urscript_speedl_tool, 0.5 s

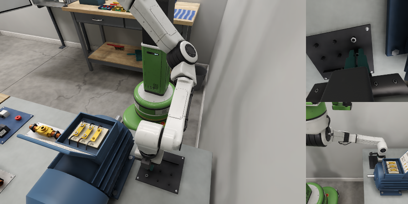R -12 636 268, 0 100 0, -95 0 31, 9. Base. Camera 664, 0 71 70, 100 0 0

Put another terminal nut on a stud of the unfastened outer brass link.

speedl(in_tool([0.003, 0.009, -0.168, 0.00, 0.00, -0.57]), a=5)
rq_move(255)
set_base([0.000, 0.000, 0.000])
